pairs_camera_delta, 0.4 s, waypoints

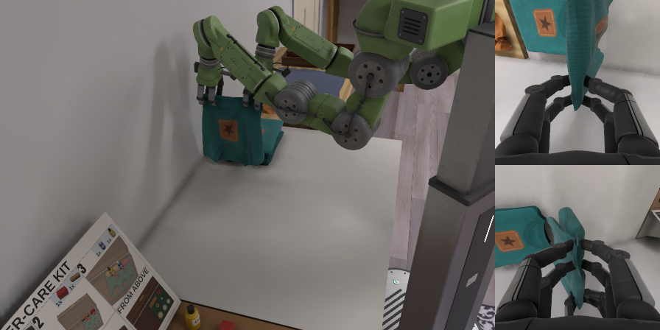R 17 -186 1411, -22 92 31, -27 25 -93, 4, tips 18 -10 144, 18 10 144, -18 11 144, -18 -7 143. L -117 -207 1450, -5 62 78, -30 74 -61, 3, tips 18 10 143, 18 -9 144, -18 -10 144, -18 10 143. Base. Camera 916, -5 -82 -57

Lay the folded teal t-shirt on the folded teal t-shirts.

R: position x=+0 y=+0 z=+3 rotation rx=-0.1 ry=+0.0 rz=+0.0 grip=-4 thumb thumb_x=+0 thumb_y=+28 thumb_z=-17 index index_x=+0 index_y=-40 index_z=-30 middle middle_x=+0 middle_y=-40 middle_z=-29 ring ring_x=+0 ring_y=+37 ring_z=-27 | L: position x=+0 y=+1 z=+4 grip=-3 thumb thumb_x=+0 thumb_y=-27 thumb_z=-17 index index_x=+0 index_y=+39 index_z=-28 middle middle_x=+0 middle_y=+40 middle_z=-29 ring ring_x=+0 ring_y=-39 ring_z=-28 | base forward=+0 left=+0 turn_left=+0.0
